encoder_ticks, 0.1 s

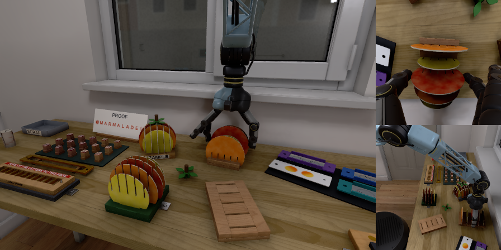R joints 53 67 27 71 -34 49 -80, 710 -503 62, 0 0 -100, 47 88 0, 123, tips 0 -75 176, 30 117 163, 0 71 178, -30 114 166. Torso joints 597. Camera 87 -297 344, 93 -10 -34, -11 -99 0
2646,2813,2354,2860,1665,2607,1142,123,0,-75,176,30,117,163,0,71,178,-30,114,166,597

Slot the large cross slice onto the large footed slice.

2650,2792,2360,2868,1672,2621,1138,109,0,-72,177,30,115,165,0,67,179,-30,113,166,597
